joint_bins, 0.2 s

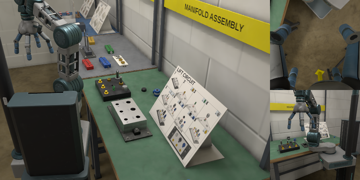R joints 2 -57 -16 84 0 112 -35, 350 167 1230, 0 0 -100, 1 100 0, 154, tips 0 -86 158, 87 0 158, 0 87 158, -87 0 158. Torso joints 577. Base. Camera -922 -248 1701, 87 -7 -49, -7 -100 1

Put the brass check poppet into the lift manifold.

152 136 127 135 129 123 103 218 128 133 128 124 128 128 128 124 128 132 128 128 128 128 128 128
